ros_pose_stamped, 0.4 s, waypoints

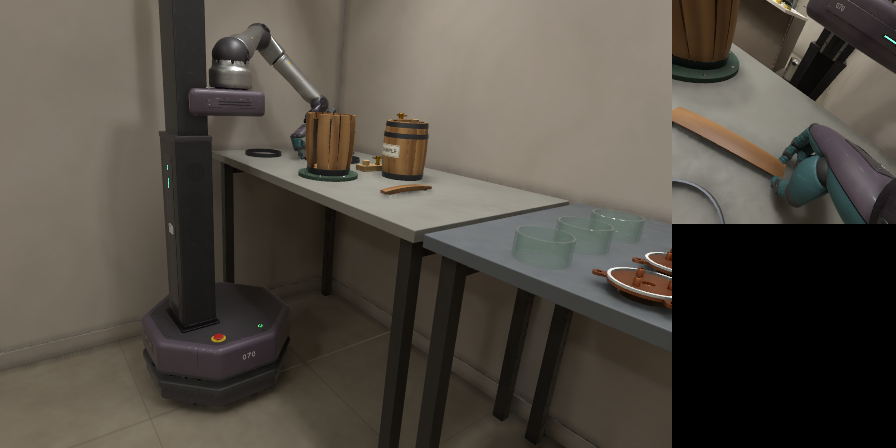R 394 50 817, 2 -17 -99, -99 -13 0, 10, tips 15 28 124, 16 61 125, 7 44 67, -9 40 59, -21 40 54. Base. Camera -561 -1413 1073, 59 76 -29, 80 -60 6
pose: {position: {x: 0.3942, y: 0.0503, z: 0.8166}, orientation: {x: 0.750, y: -0.656, z: 0.065, w: 0.057}}
gripper: {position: 0.0100}
thumb: {thumb_x: 0.0150, thumb_y: 0.0277, thumb_z: 0.1238}
index: {index_x: 0.0157, index_y: 0.0614, index_z: 0.1254}
middle: {middle_x: 0.0067, middle_y: 0.0439, middle_z: 0.0668}
ring: {ring_x: -0.0095, ring_y: 0.0397, ring_z: 0.0591}
little: {little_x: -0.0211, little_y: 0.0402, little_z: 0.0538}
base: {forward: 0.0000, left: 0.0000, turn_left: 0.000}

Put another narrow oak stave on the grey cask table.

pose: {position: {x: 0.3983, y: 0.0236, z: 0.9632}, orientation: {x: 0.751, y: -0.656, z: 0.055, w: 0.050}}
gripper: {position: 0.0000}
thumb: {thumb_x: 0.0160, thumb_y: 0.0399, thumb_z: 0.1208}
index: {index_x: 0.0174, index_y: 0.0498, index_z: 0.1219}
middle: {middle_x: 0.0067, middle_y: 0.0445, middle_z: 0.0631}
ring: {ring_x: -0.0102, ring_y: 0.0424, ring_z: 0.0561}
little: {little_x: -0.0213, little_y: 0.0417, little_z: 0.0511}
base: {forward: 0.0000, left: -0.0001, turn_left: 0.000}
